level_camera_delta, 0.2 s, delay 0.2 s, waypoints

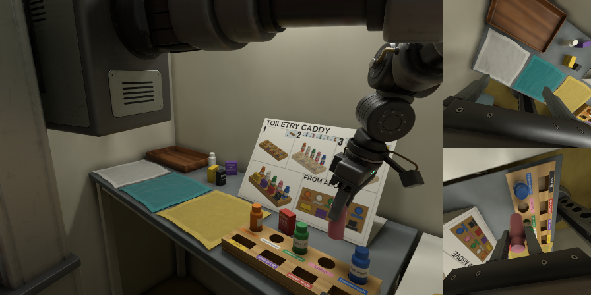R 238 271 490, -18 97 18, -70 0 -71, 31. L -309 106 1092, 0 100 0, 87 0 -49, 110. Camera 1219, 0 27 96, 100 1 0

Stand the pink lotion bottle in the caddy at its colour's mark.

R480532482500500500498 L499500500
